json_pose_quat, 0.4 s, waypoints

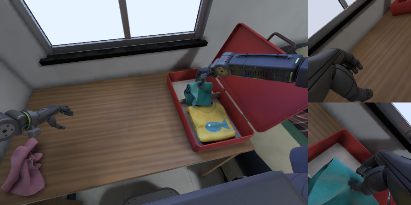R 577 -351 129, -4 1 -100, 100 6 -4, 8, tips 13 28 106, 18 49 106, 4 49 106, -11 43 103, -23 44 92. L 474 274 143, 6 -21 -98, -91 40 -14, 44, tips 13 -11 105, 18 -67 105, 3 -67 105, -11 -68 102, -23 -70 92. Base. Head -12 52. Camera 127 -16 623, 60 -13 -79, -21 -98 0
{"right": {"position": [0.577, -0.351, 0.129], "rotation": [0.017, -0.687, -0.726, 0.009], "gripper": 0.008, "thumb": [0.013, 0.028, 0.106], "index": [0.018, 0.049, 0.106], "middle": [0.004, 0.049, 0.106], "ring": [-0.011, 0.043, 0.103], "little": [-0.023, 0.044, 0.092]}, "left": {"position": [0.474, 0.274, 0.143], "rotation": [0.033, 0.539, -0.835, 0.102], "gripper": 0.044, "thumb": [0.013, -0.011, 0.105], "index": [0.018, -0.067, 0.105], "middle": [0.003, -0.067, 0.105], "ring": [-0.011, -0.068, 0.102], "little": [-0.023, -0.070, 0.092]}, "base": [0.000, 0.000, 0.000], "head": [-0.209, 0.909]}

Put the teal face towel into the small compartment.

{"right": {"position": [0.637, -0.351, 0.085], "rotation": [0.036, -0.694, -0.718, 0.035], "gripper": 0.000, "thumb": [0.013, 0.034, 0.104], "index": [0.018, 0.047, 0.105], "middle": [0.003, 0.047, 0.105], "ring": [-0.011, 0.042, 0.103]}, "left": {"rotation": [0.033, 0.539, -0.835, 0.103], "middle": [0.003, -0.068, 0.105], "little": [-0.023, -0.069, 0.092]}, "head": [-0.208, 0.909]}
